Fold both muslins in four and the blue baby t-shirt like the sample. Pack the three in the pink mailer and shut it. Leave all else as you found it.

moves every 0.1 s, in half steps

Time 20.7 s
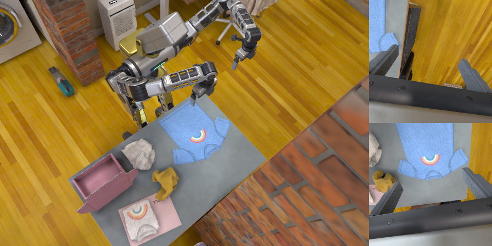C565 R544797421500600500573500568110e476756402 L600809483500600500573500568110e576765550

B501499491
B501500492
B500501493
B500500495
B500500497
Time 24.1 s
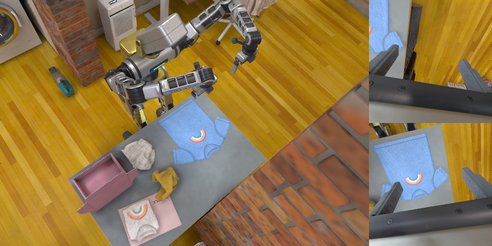C565 R548798434510594532575472560110e473758400 L600809479500600500575500566110e578765546

R525482573547510489500e496510488
R527474575551514488500e496512486
R529462575557516490500e496512486
R533450570562520493500e498512486
R538440563566526496500e498514484
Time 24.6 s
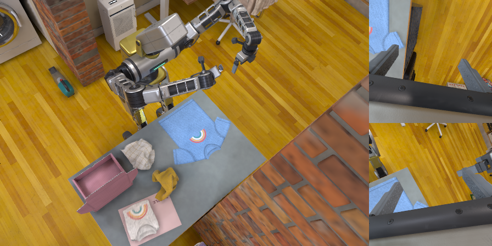C565 R556788454526565571578443524110e473761397 L600809479500600500575500566110e578765546

R544430550569530500500e498516484
R547424533571536504500e497516482
R553422514572540510500e495518482
R557426491573544513500e495518482
R562436471574548519500e495518482
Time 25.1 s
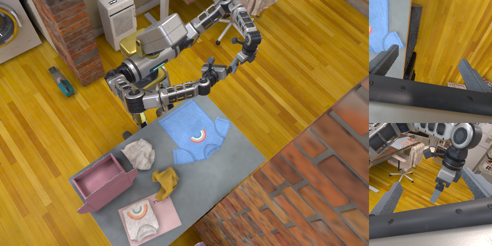C565 R570768458554514583578455457110e472765393 L600809479500600500575500566110e578765546

R567454450573550528500e495520482
R568476429572552536500e497522482
R568502411573554544500e497522480
R563532396574558552500e495524481
R556564385574558560500
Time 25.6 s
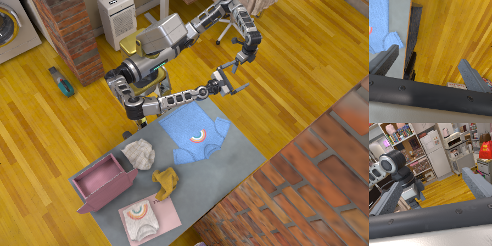C565 R588769435588497547545529416110e471770389 L600809479500600500575500566110e578765546

R541592383570556564500
R525610385568556565500e499532480
R506624390568558565500e501540478
R489634397566558565500e499540480
R474636405562558562500e500536484
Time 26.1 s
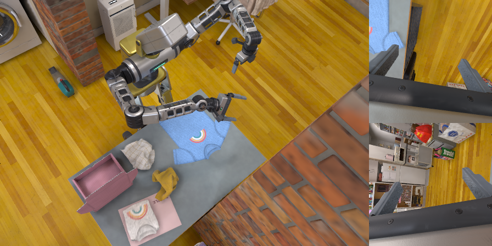C565 R591801406592538506469582452110e470779383 L600809479500600500575500566110e578765546

R459632415557558560500e500536486
R445626427553558557500e498536486
R434620437548556553500e496536486
R427612446544556552500e496534488
R423602455538554549500e499534490
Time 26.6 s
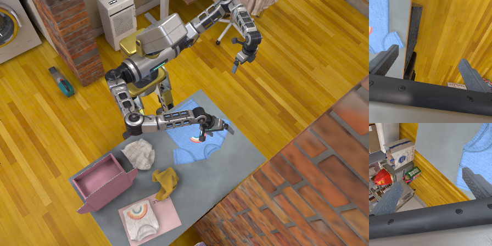C565 R574834388560579492423560520110e470789379 L600809479500600500575500566110e578765546

R420588463531550546500e497534490
R421576469527546545500e497532492
R422566477522542541500e497524494
R427558483518538538500e495524495
R431548486513534534500e493522495
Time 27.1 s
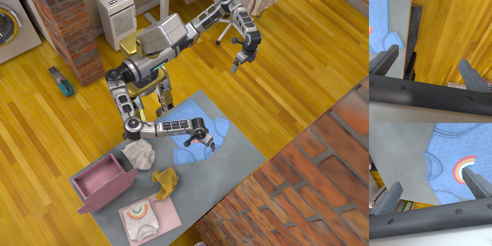C565 R553853381523597495424521561110e468797377 L600809479500600500575500566110e578765546

R438538489511528531500e497520496
R446530492508524527500e495520497
R457522494507520521500
R467516495504514516500
R477512497504510512500
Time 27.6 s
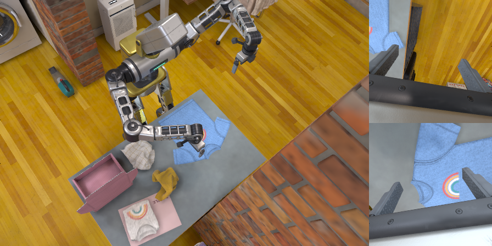C565 R540859379502600499435502576110e467802376 L600809479500600500575500566110e578765546

R486506500503506508500
hold
hold
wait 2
L500500502500502500500
L503502506498504500500
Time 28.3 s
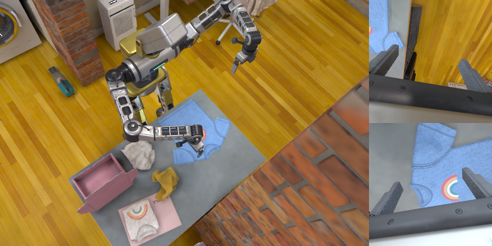C565 R539860380500600500436500577110e467802376 L601809479500600500576500565110e578765547

L505502509496508501500
L508504511496512499500e496508515
L510506515496516499500e495508519
L511506517494520499500e495512523
L513510518492524499500e498520527
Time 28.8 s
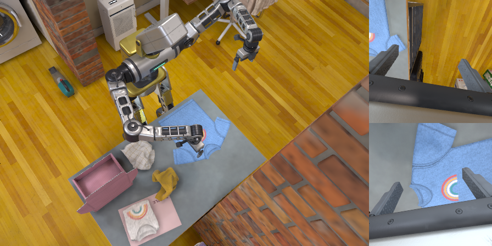C565 R539860380500600500436500577110e467802376 L603811483500600495584503553110e578768551

L513512520490528499500e498526531
L513514520490532498500e497530533
L511518521488536498500e497532533
L511522517487540496500e499538533
L510526513485544494500e500544530
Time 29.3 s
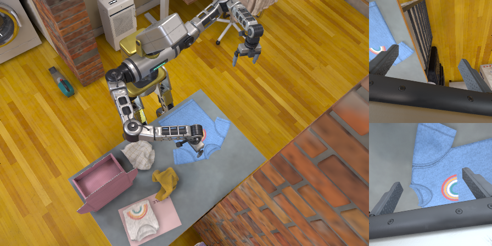C565 R539860380500600500436500577110e467802376 L606816488499599483598505522110e577777560

L509528507481548495500e502554530
L510528499477548493500e506562525
L510526486471540494500e507570521
L510520474467530497500e510574513
L510510460465522499500e514572502
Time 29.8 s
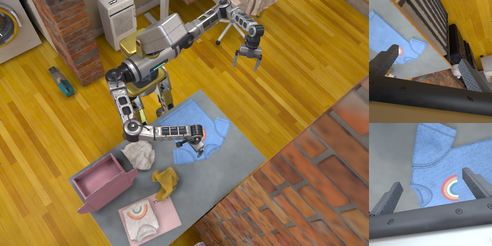C565 R539860380500600500436500577110e467802376 L609822484493591459599501484110e579795566

L510504448464520499500e519568489
L507500436464520499500e523570480
L501494427464522499500e528566468
L494486416463524495500e528556457
L486478405465526493500e532548443
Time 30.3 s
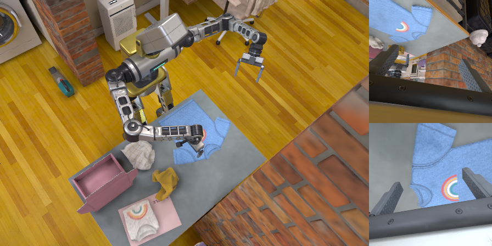C565 R539860380500600500436500577110e467802376 L609821465482572433593490465110e586813559

L477470400466528491500e533536434
L468464396470530488500e532522429
L460476393478530489500e532516416
L452504394493528493500e529508409
L449542404510522499500e522504414
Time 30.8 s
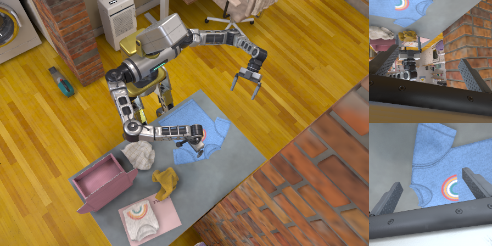C565 R539860380500600500436500577110e467802376 L598817436468562429579476443110e594819537

L450572421524516500500e516494419
L452586436532512499500e511492424
L454584448536512497500e507488422
L457578458535510493500e503486425
L462572465534510487500e500478429
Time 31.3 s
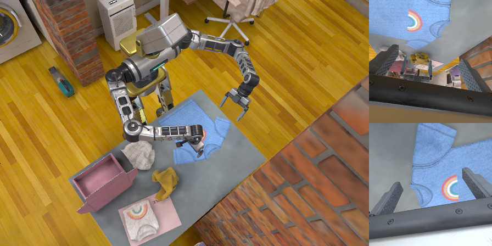C565 R539860380500600500436500577110e467802376 L585839421463582456570493429110e597817515

L470566474532508483500e497478436
R500500500 L477558481530506481500e493478442
L484552486529506479500e492472445
L488544490527506478500e490470449
L497538492523504478500e489476455
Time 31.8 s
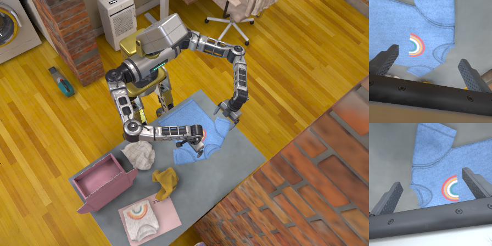C565 R539860380500600500436500577110e467802376 L580854416478596482565501424110e595810499

L501530496519504479500e490476461
L504524499517502479500e489480465
Re500500500 L506518501515502482500e490480471
L508514501514502484500e490484475
Re502504500 L508510501510500486500e491484479
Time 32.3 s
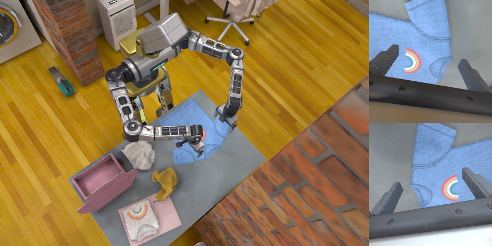C565 R539860379500600500436500577110e467802376 L582859416495600497564501423110e592805490

L506508501506500489500
L506504499505500493500
L504500499503500495500
hold
hold
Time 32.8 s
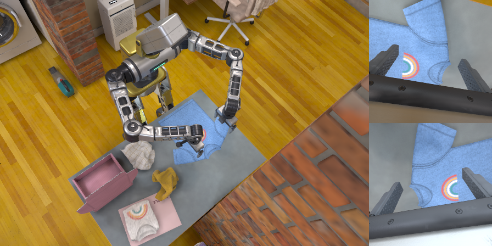C565 R539860380500600500436500577110e467802376 L583860416500600500564500423110e591803488

R502504498500500500483 L500504498500500500483
R507526491 L505526491
R510550484500500500468 L510550486500500500481
R514560484 L514558484
R512556484500500500483 L512554484498500500483
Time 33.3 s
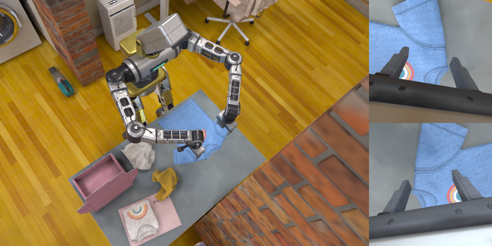C565 R541870376500600501436499577062e469807377 L585870413500600500564500423062e590807485

R510550486 L510550488
R508544489498500500483 L509546491500500500483
R507540491 L505540493e492514489
R503534495 L503534495e495510491
R502530498500500498500 L501528496
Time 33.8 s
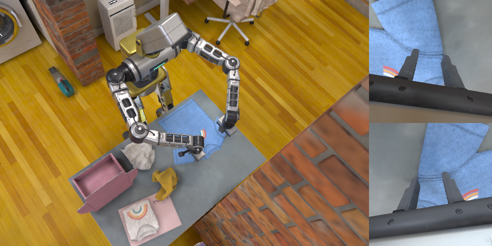C565 R543881374500600500436500577042e472813379 L587881411500600500564500423042e588813482

R500526498 L500526500
R500522498 L500522500
R500520500 L500522500
R500516500 L500518500
R500514500 L500512500
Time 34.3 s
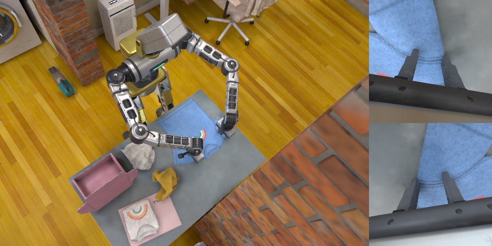C565 R543886374500600500436500577042e472817379 L587886411500600500564500423042e587816481

L500508500
hold
hold
R500508500500500500493 L500506500500500500492
R500506500500500500490 L500506500500500500490
R500506498500500500494 L502506500500500500495
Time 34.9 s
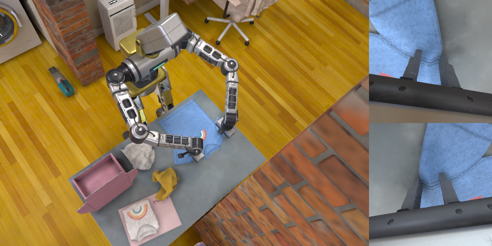C565 R543886374500600500436500577032e473817379 L587886411500600500564500423033e587816481

hold
hold
R502506498498500500493 L502506500500500498493
hold
hold
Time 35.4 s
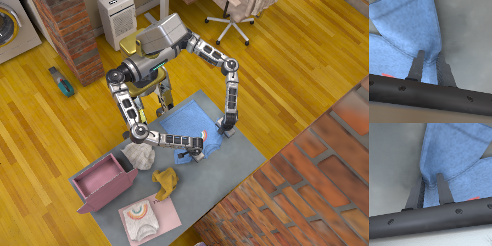C565 R543886374500600500436500577023e473817379 L587886411500600500564500423023e587816481

R502506498500500500494 L502506498500500500494
hold
hold
R500506498500502500493 L502506500500500500493
hold
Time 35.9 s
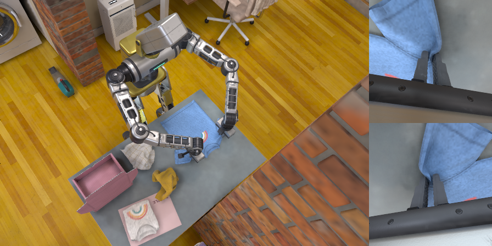C565 R543886374500600500436499577011e473817379 L587886411500600500564500423011e587816481

hold
R500506498500500500497 L502506500500500500497
R502506498500500500497 L502506500500500500497
R502506498498500500495 L502506500500500500495
Re500494500
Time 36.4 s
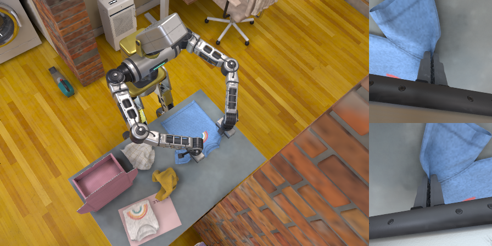C565 R543886374500600500436500577003e473817379 L587886411500600500564500423003e587816481

hold
hold
hold
hold
R499488496 L504488497
R501470494 L506470497
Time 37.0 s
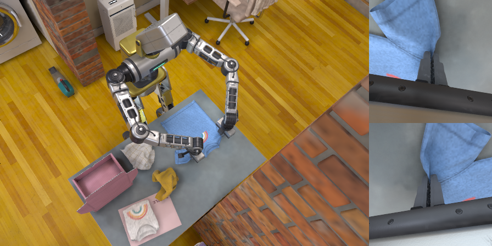C565 R543886374500600500436500577003e473816379 L587886411500600500564500423003e587816481

R501454494 L505454495
R501448496 L505446495498500498500
R505442491498500498500 L507442491497500496500e502468500
R508436489495500495500 L508436489495500497500e502464502
R508430485495500495500e495476497 L510430486495500495500e500462500
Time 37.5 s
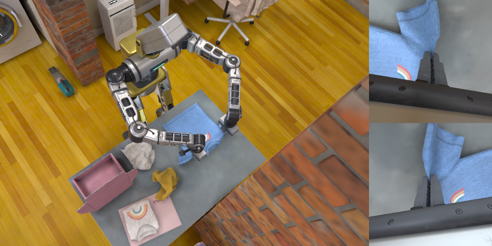C565 R544871372502600498436503577003e472808378 L589871409501600498564498423003e588808481

R510426482495500495500e498458500 L512424484493500495500e499464496
R513422480493500495500e505452503 L513422480495500495500e493460493
R515418480493500495500e509456507 L515420480493500495500
R513424480493500495500 L513424480493500495500
R513426480493500495500 L513428480493500495500
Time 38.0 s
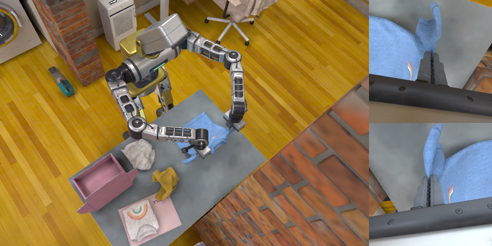C565 R548850367507599492437510577003e472798379 L592850404506600492564490423003e586798480

R512432482493500495500 L512432482495500493500
R512436484493500495500 L512436484495500493500
R512438484493500495500 L510438484493500495500
R512440482493500495500 L512440484493500495500
R510442484493500495500 L512440484493500495500
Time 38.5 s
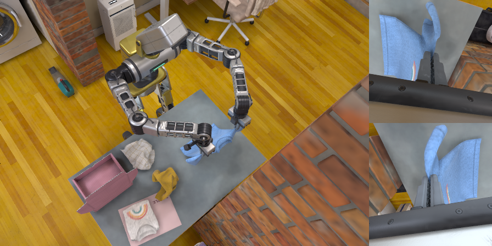C565 R551832362511598487437517576003e474790382 L595832399511599487563483424003e583791477

R510444484493500495500 L510442484493500493500
R510444484493500495500 L510444486495500493500e482468488
R510446484493500495500 L510448486495500495500e480468489
R510448484493500495500 L510448484493500495500
R510454486493500495500 L510454486493500495500
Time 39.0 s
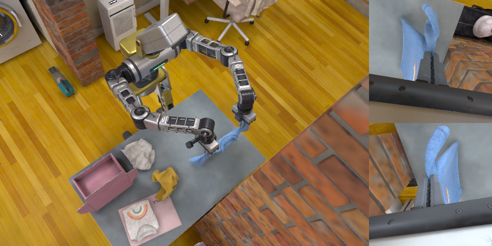C565 R553817358516597481438524575003e478784385 L598817395516597481562475425003e578783474

R505472493 L507472493
L504490497
hold
R500500498
hold
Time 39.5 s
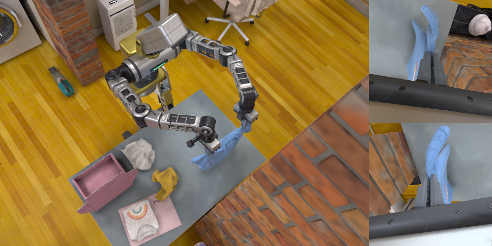C565 R554813357517596480438526574003e478782387 L599813394517596480562474426003e576782473

R500500500
hold
hold
L500500500
hold
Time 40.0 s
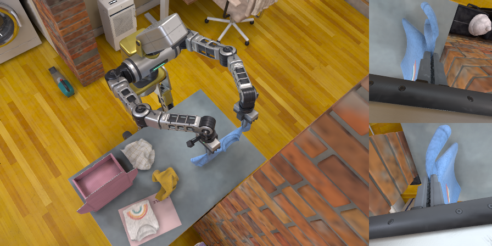C565 R554813357517596480438526574003e478782387 L599813394517596480562474426003e576782473

hold
hold
hold
hold
hold
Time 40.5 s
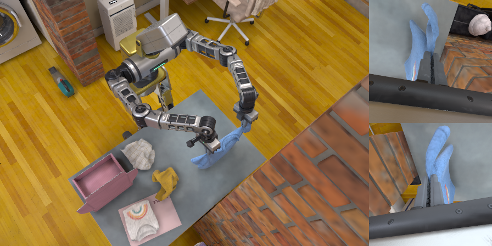C565 R554813357517596480438526574003e478782387 L598813394517596480562474426003e576782473

hold
hold
hold
hold
hold
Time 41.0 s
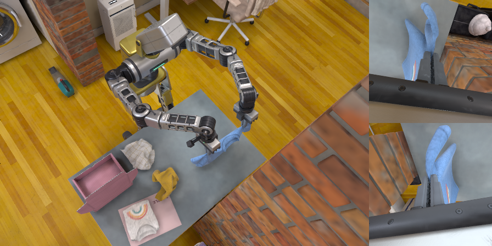C565 R554813357517596480438526574003e478782387 L598813394517596480562474426003e576782473

hold
hold
hold
hold
hold
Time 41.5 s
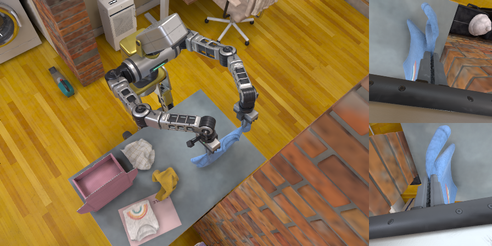C565 R554813357517596480438526574003e478782387 L598813394517596480562474426003e576782473

hold
hold
hold
hold
hold
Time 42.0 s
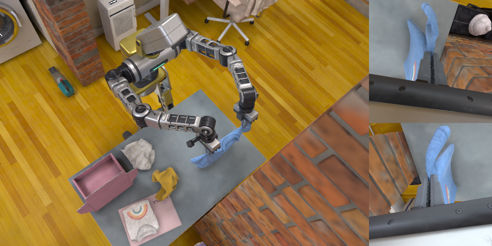C565 R554813357517596480438526574003e478782387 L598813394517596480562474426003e576782473

hold
hold
hold
hold
hold
hold
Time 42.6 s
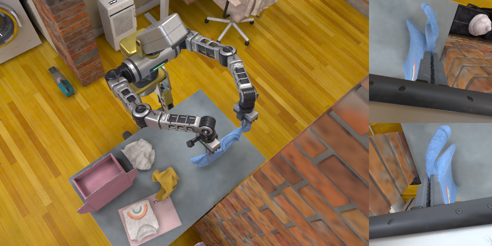C565 R554813357517596480438526574003e478782387 L598813394517596480562474426003e576782473

hold
hold
hold
hold
hold
hold
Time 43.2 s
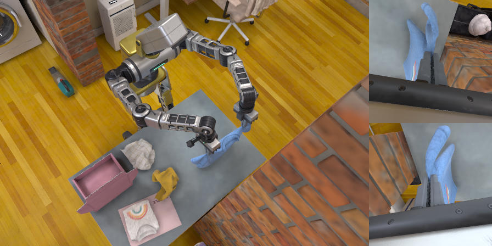C565 R554813357517596480438526574003e478782387 L598813394517596480562474426003e576782473

R515502482491500491500 L515502482491500491500
R528506468482500485500e493502493 L528506468482500485500
R514514484e480502489 L514514484486500488500
R490518512495500497500 L490520514
R472522532 L473524534
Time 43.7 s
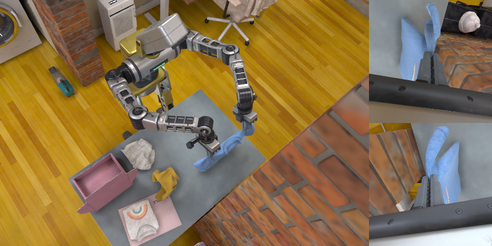C565 R555817355523593471441537571003e475783384 L600817392524593471559462429003e580784476

R464526542 L466526541
R464526542 L464526542
R466524541 L466524541
R466522541 L466522541
R464522542500500500500e464500487 L466520543e518500538
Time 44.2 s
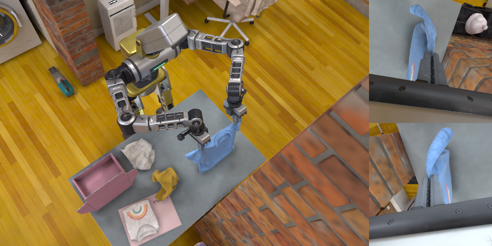C565 R546823367524593471441537571003e463785378 L590823404524593471559462429003e588786488

R464522542 L466522543e516500538
R466524541 L466524541e513502532
R467530539 L467532539502500502500
R467536539502500502500 L467536539
R467542539 L467542539502500502500
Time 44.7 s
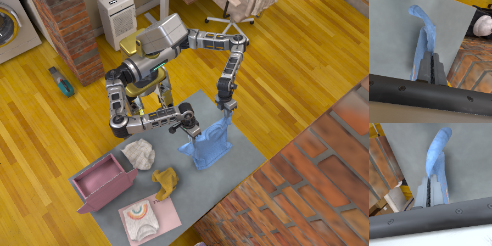C565 R537831378524593472441537572003e455787375 L581831415524593472559463428003e592788497

R467546539502500502500 L467546539502500502500
R469548537502500502500 L469548539502500502500
R469550537 L469550537
R469550537502500502500 L471548535502500502500
R471548535e489512496 L471548535
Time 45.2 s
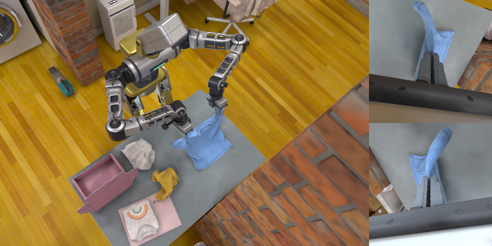C565 R528845388523594474440535572003e450792373 L573845425522594473560465428003e595793503

R472546532503500504500 L472546532502500502500
R474544530 L474544532
R474544530502500502500 L476544532502500502500
R474542530502500502500 L474544530503500504500e503510510
R476542528503500504500 L476542528503500504500e503512508
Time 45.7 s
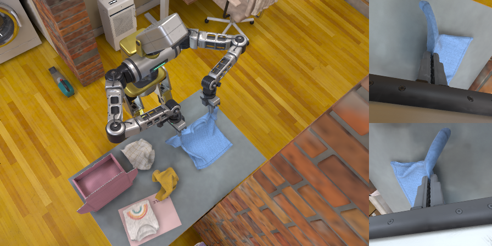C565 R521857397521595475440532573003e449796372 L566857434520595475561468427003e596797506

R478542528 L478540528502500502500e503514506
R478542526502500502500 L478542528504500501500e502518500
R479538523502500502500 L481538523
R488524514502500502500 L488524514
L497508507
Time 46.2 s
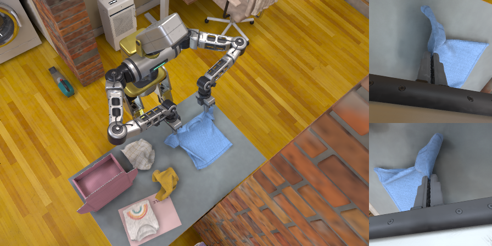C565 R517866402519596477439529574003e450801372 L561866439519595477561470427003e596802506

hold
L500500500
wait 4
R496504503 L498504502502500502500
R488524514503500504500 L490524514505500503500
R479544525507500507500 L479544525507500507500
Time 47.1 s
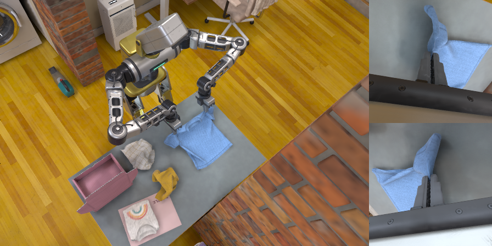C565 R516868404518596478439528574003e450802372 L560868440518596479561472426003e597803506

R478552530509500509500 L476550530509500509500
R476550528511500508500 L478548528511500508500
R478546526511500508500 L479546525511500508500
R479544523509500509500 L481544523509500509500
R483536521509500509500 L483538523509500509500
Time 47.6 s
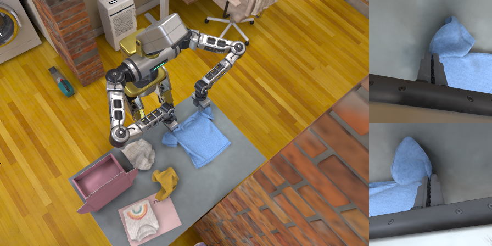C565 R510881411510599488437516576003e451810372 L554881448510599488563484424003e596810506

R485526520511500508512e504508501 L485528520509500509512
R487516518511500508500e502502500 L487516518511500508500
R488506514509500509515 L488506514511500508515
R488500514509500509500 L488500512509500509500
R488500516509500509505 L486500516509500509505e500494498
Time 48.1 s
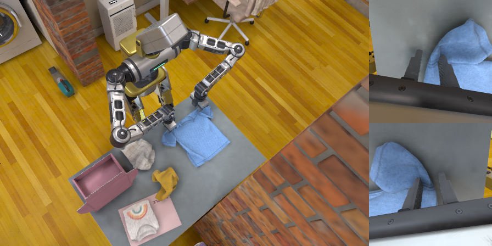C565 R506885415502600497436504577030e452812372 L550885452502600497564497423030e596812506

R481500521507500505500 L481500523
R476500528502500502505 L476500528502500502505
R472500532 L472500532
R472498532 L474498532
R474490526502500502500 L478490530502500502500
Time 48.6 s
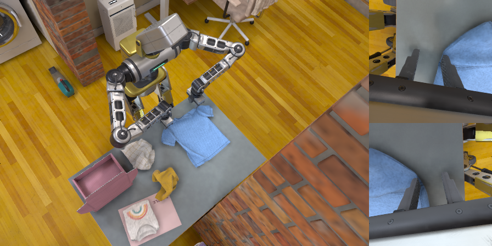C565 R500885423500600500436500577040e452813372 L544885460500600500564500423040e597813507

R476480518505500503504 L486480526505500503504
R477466511505500503500 L491466524505500503500
R479460507505500505500 L497460523505500503500
R486472504505500503500 L500472514
L501490504
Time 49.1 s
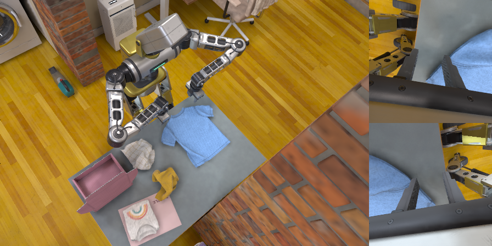C565 R494877426497600504436495577044e448810371 L542877466497600503564504423044e597809511

hold
hold
hold
R529492477497512496500 L510494497498488500500
R556482455495524493497 L519488493496478499500
